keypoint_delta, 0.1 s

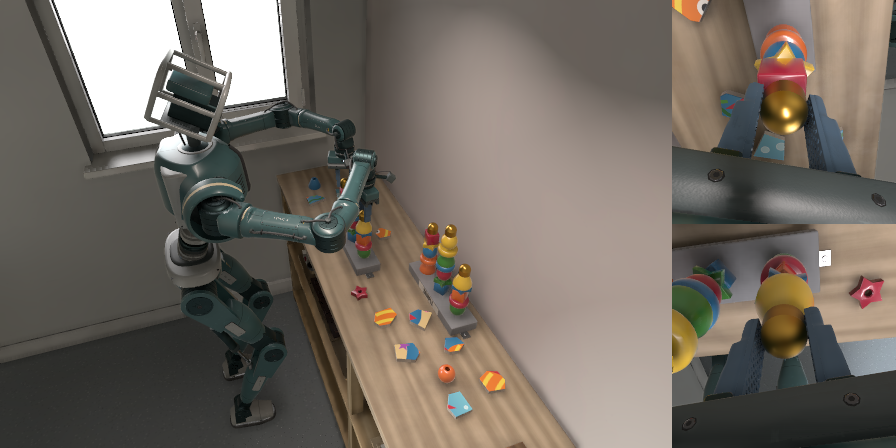R 67 947 1219, 0 100 0, 40 0 -92, 32. L 6 948 1407, 0 100 0, -100 0 8, 32. Base. Camera 1166, -2 63 78, 100 3 0

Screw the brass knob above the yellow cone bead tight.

R499502500525500499475500500 L501502500513500522486500479 B500500500
